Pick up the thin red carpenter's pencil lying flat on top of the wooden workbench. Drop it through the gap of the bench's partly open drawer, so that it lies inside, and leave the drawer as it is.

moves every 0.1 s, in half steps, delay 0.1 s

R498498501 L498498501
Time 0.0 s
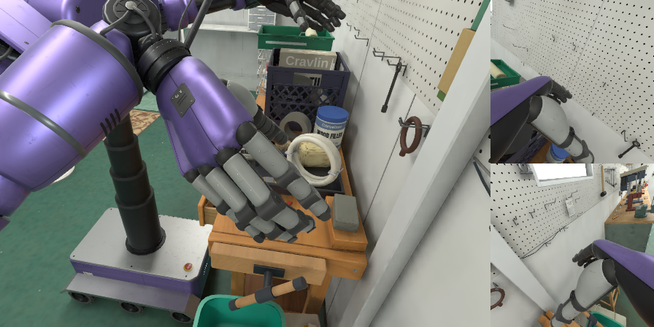C535 R522565344575565512514503401168t526482716i537682718m507683719r478684713l451681680e396570286 L564531507559553439427504432168t526519716i537318718m507317719r478316713l451319680e503520642

R496494499 L496494499e510526492
R496484499e527526517 L496484499e520548484
R496472499e534530522 L496472499e524556477
R498462501e539524527 L496460499e523552472
R498452501e540514530 L496452499e521546470
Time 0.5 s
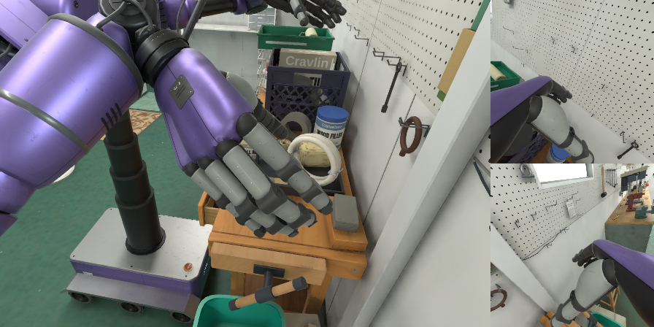C535 R522561344575565513514503401168t526482716i537682718m507683719r478684713l451681680e397572287 L564527507559554439427504432168t526519716i537318718m507317719r478316713l451319680e506526639

R498442500e544508531 L498442500e518536467
R496448499e539502527 L498450500e513526470
R498456501e531500526 L499458498e510520476
R498460501e525496524 L497460495e507516479
R498454501e527492525 L496454499e505514477
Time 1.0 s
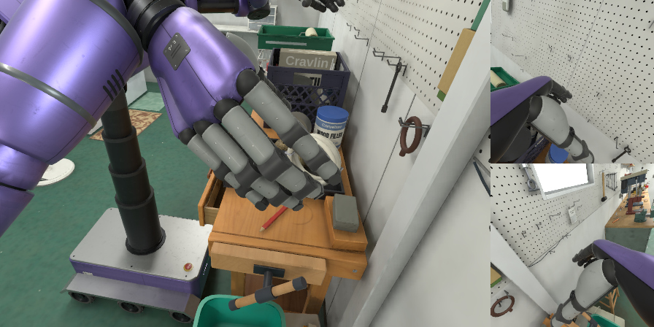C535 R522548344575565513514503401168t526481716i537682718m507683719r478684713l451681680e403570292 L564514507558554439426504433168t526519716i537318718m507317719r478316713l451319680e510530632

R498452501e526488522 L496452499e505512479
R498454500e520482519 L498456500e503510478
R498456500e515474514 L498456500e503510476
R498456500e512470511 L497456497e502512476
R496452501e512466509 L496454499e502512472
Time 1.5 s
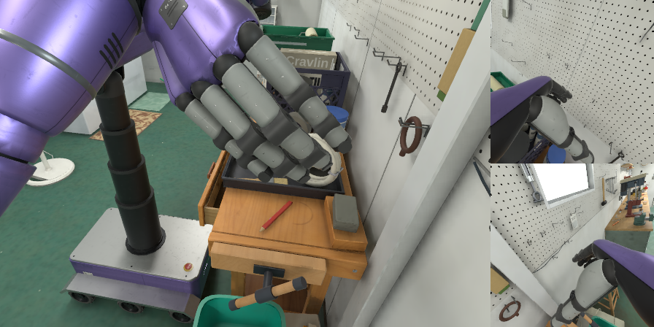C535 R522536344575565513514503401168t526481716i537682718m507683719r478684713l451681680e406564296 L564502507559553439426504433168t526519716i537318718m507317719r478316713l451319680e511529625

R496454501e510466509 L496456499e500514471
R498456501e510466509 L496456499e499516467
R498458500e508466508 L499458498e498512473
R496464499e503468507 L499464498e494498488
R496474501e501476506 L496476499e494494501
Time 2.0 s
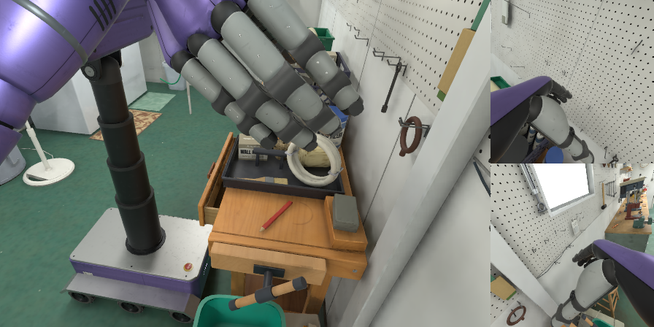C535 R522525344575565512514503401168t526481716i537682718m507683719r478684713l451681680e406553296 L564490507558553439426504433168t526519716i537318718m507317719r478316713l451319680e512529617

Re505490505
hold
hold
hold
hold
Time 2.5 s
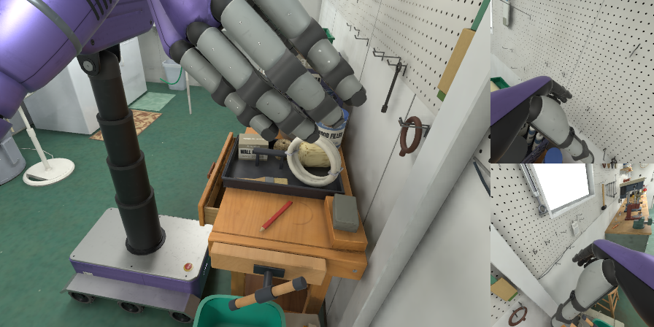C535 R522523344575565512514503401168t526481716i537682718m507683719r478684713l451681680e404549296 L564489506559553439427504432168t526519716i537318718m507317719r478316713l451319680e512526617

hold
Ri499500500m500493500r500499500
Ri496500500m500459494r500473502l501492504
Ri492500499m501412463r501425485l503453510
R496496501i491500499m503412430r503394436l511400484
